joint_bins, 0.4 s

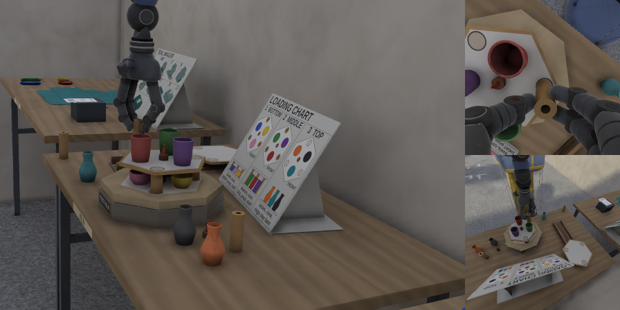R joints 103 36 -117 126 -69 -3 55, 588 -150 203, 0 0 -100, -53 84 0, 17, tips 0 -20 176, 15 19 177, -15 21 178. Torso joints 766. Base. Camera 151 -1544 507, 44 86 -25, 90 -44 7

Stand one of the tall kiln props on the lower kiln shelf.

127 128 128 127 128 128 127 3 128 128 128 128 128 128 128 128 128 128 128 128 128
